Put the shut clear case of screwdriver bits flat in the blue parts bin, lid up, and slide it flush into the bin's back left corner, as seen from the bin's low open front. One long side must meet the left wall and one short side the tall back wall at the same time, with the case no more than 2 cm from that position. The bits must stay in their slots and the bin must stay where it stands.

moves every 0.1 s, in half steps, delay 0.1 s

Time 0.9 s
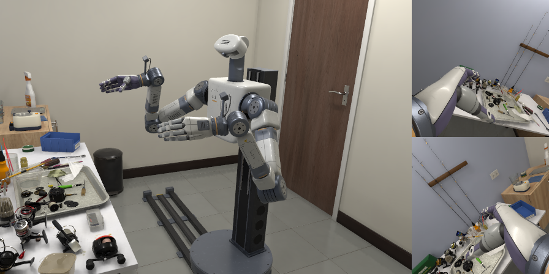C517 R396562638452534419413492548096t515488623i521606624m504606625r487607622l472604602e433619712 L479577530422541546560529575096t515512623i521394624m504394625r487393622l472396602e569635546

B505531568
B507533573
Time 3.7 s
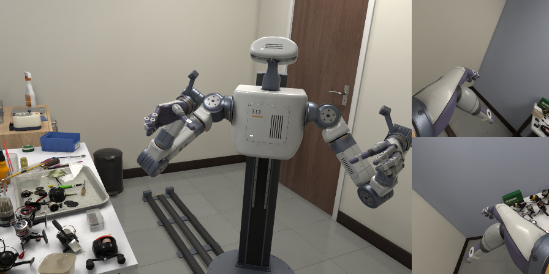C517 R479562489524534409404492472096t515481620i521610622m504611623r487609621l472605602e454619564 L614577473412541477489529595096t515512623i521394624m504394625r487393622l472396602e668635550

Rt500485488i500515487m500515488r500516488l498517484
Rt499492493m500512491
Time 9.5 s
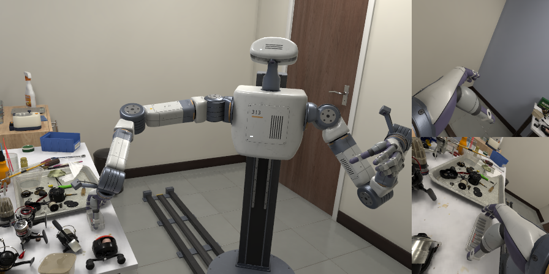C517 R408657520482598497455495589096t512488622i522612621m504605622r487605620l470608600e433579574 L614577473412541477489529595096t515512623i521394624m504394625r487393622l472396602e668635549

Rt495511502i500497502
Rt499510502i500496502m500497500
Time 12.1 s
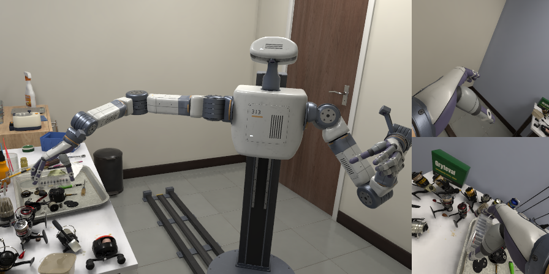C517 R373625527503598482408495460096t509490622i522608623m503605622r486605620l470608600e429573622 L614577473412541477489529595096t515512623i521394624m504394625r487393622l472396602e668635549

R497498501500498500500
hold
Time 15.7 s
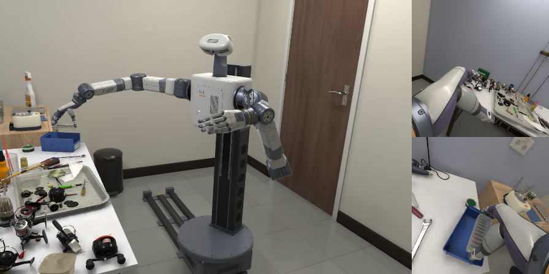C517 R309628710495598482400495502096t509490622i522608623m503605622r486605620l470608600e402573770 L505577558411541518532529590096t515512623i521394624m504394625r487393622l472396602e586635603

R476546463
R485548479
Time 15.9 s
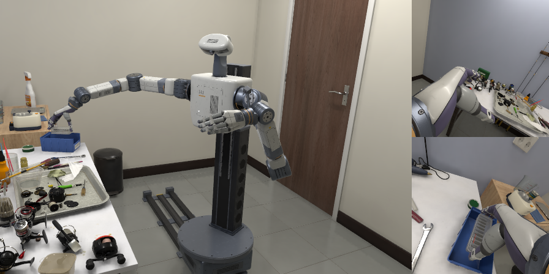C517 R305633704495598482400495505096t509490622i522608623m503605622r486605620l470608600e398572764 L505577557411541518532529590096t515512623i521394624m504394625r487393622l472396602e586635603

R494550491
R497552493
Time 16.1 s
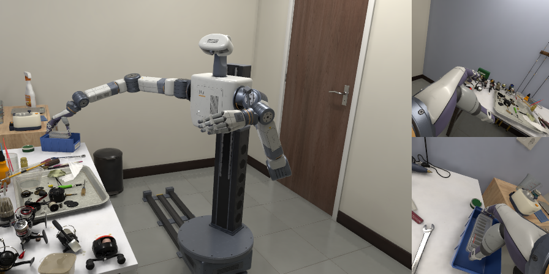C517 R304639703494598483400495505096t509490622i522608623m503605622r486605620l470608600e396573760 L505577557411541518532529590096t515512623i521394624m504394625r487393622l472396602e586635603

R497552493
R497550493
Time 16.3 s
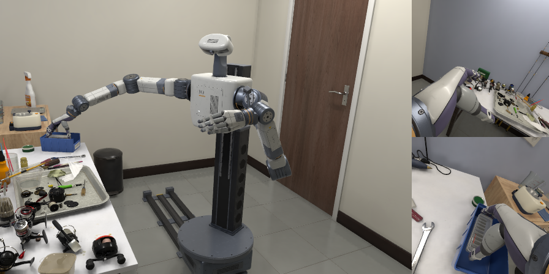C517 R304644702494598482400495505096t509490622i522608623m503605622r486605620l470608600e395574758 L505577558411541518532529590096t515512623i521394624m504394625r487393622l472396602e586635603

R499540494
R500526496 L500500500
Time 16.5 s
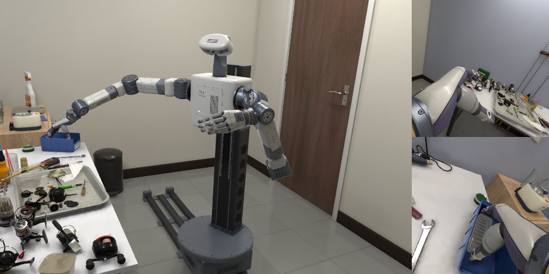C517 R304650701494598483400495505096t509490622i522608623m503605622r486605620l470608600e394575756 L505577557411541518532529590096t515512623i521394624m504394625r487393622l472396602e586635603

R500518496
R500516496
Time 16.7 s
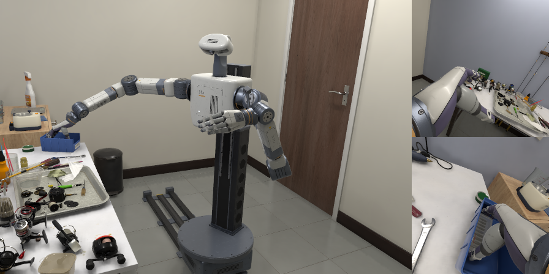C517 R304652701494598482400495505096t509490622i522608623m503605622r486605620l470608600e393576755 L505577557411541518532529590096t515512623i521394624m504394625r487393622l472396602e586635603

R500514496
R499512497
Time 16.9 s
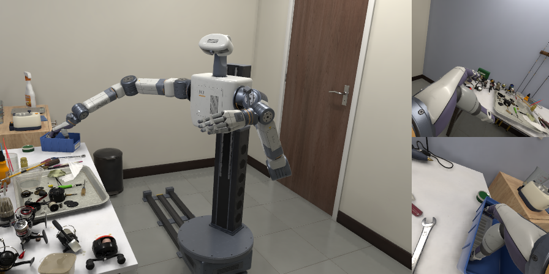C517 R304654700494598482400495505096t509490622i522608623m503605622r486605620l470608600e393576754 L505577557411541518532529590096t515512623i521394624m504394625r487393622l472396602e586635603

R499506497
hold
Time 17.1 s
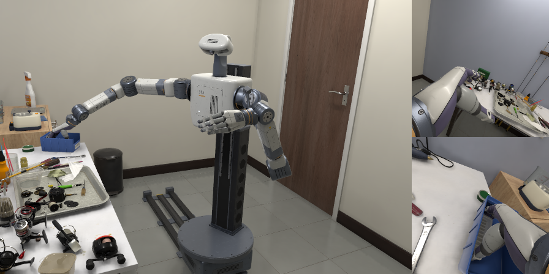C517 R304655700494598483400495505096t509490622i522608623m503605622r486605620l470608600e393577753 L505577557411541518532529590096t515512623i521394624m504394625r487393622l472396602e586635603

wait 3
R503500499
hold
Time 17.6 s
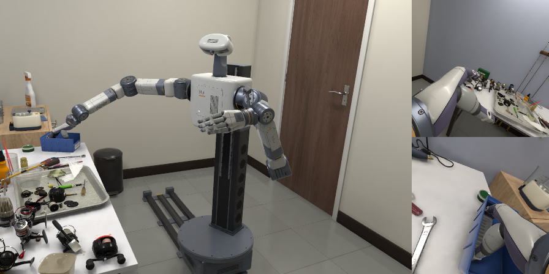C517 R304655700494598483400495505096t509490622i522608623m503605622r486605620l470608600e393577753 L505577557411541518532529590096t515512623i521394624m504394625r487393622l472396602e586635603

hold
hold
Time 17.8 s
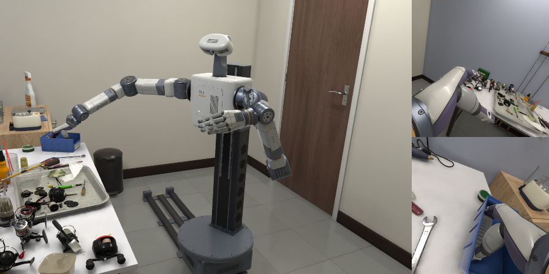C517 R304655700494598482400495505096t509490622i522608623m503605622r486605620l470608600e393577753 L505577557411541518532529590096t515512623i521394624m504394625r487393622l472396602e586635603

Rt504492498i500505498m500507499r499507498
Rt507493499m500509498r499509497
Rt508494499m500509498
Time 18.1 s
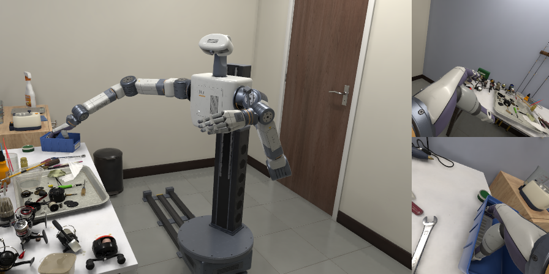C517 R304655700494598482400495505096t511487622i522611622m503608622r486608619l470608600e393577753 L505577557411541518532529590096t515512623i521394624m504394625r487393622l472396602e586635603

Rt503495498m500503500r500503500
Rt499499500m500497503r501498502
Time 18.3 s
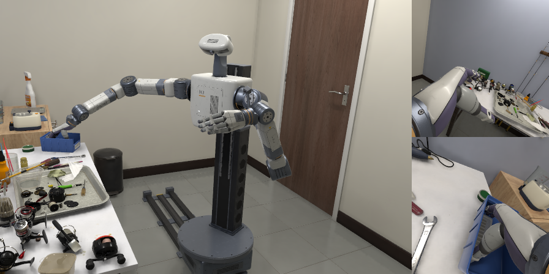C517 R304655700494598482400495505096t516483621i522613621m503614620r486613617l470608600e393577753 L505577557411541518532529590096t515512623i521394624m504394625r487393622l472396602e586635603

Rt498501500m501497503
Rt499504502m501497503r501498502
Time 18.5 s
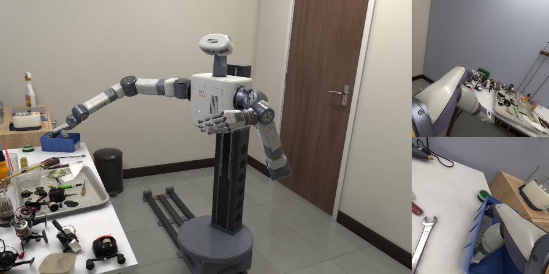C517 R304655700494598482400495505096t515481621i522613621m503612622r486612619l470608600e393577753 L505577557411541518532529590096t515512623i521394624m504394625r487393622l472396602e586635603

Rt500502501m500499502
Rt500502501m500500501
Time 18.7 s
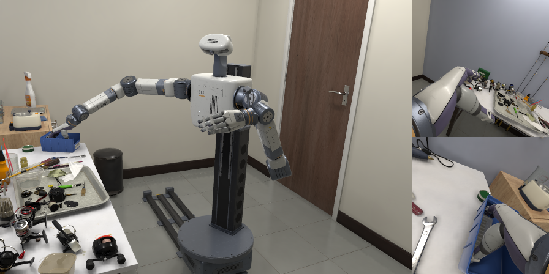C517 R304655700494598482400495505096t515484621i522613621m504611624r487611620l470608600e393577753 L505577557411541518532529590096t515512623i521394624m504394625r487393622l472396602e586635603

hold
hold
R501496506501494513500t500497498i499498500m500501498r501501498l502502498
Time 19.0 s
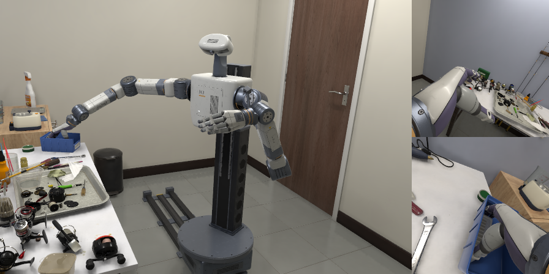C517 R304655700494598482400495505096t515485622i522613621m504611625r487611620l470608600e393577753 L505577557411541518532529590096t515512623i521394624m504394625r487393622l472396602e586635603

R503492509501490524500
R504488512499492531500m500501498l501503498
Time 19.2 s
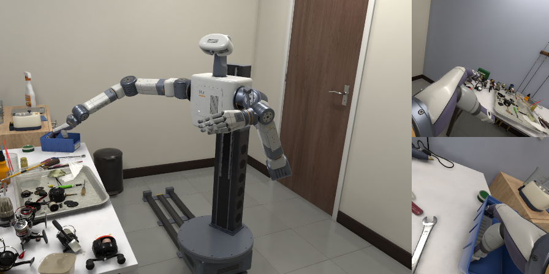C517 R304655700491598483400491503096t515485622i522612621m504611624r487611620l470608600e393577754 L505577557411541518532529590096t515512623i521394624m504394625r487393622l472396602e586635603

R502486508496496533500l500502498
R498486503494498534500
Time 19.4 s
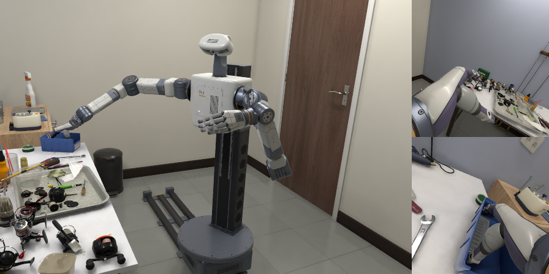C517 R304654702481597483402480500096t515482620i521611621m504612623r488612618l472608600e395576758 L505577558411541518532529590096t515512623i521394624m504394625r487393622l472396602e586635603

R493486500493498536500
R489486498492496535500
